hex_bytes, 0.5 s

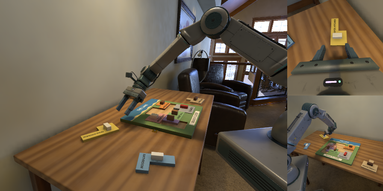R -94 261 659, -54 70 -47, -65 1 76, 63. Camera 347, 0 27 96, 100 -1 0

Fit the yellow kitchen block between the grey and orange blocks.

86D84990A7A67FD8736D9
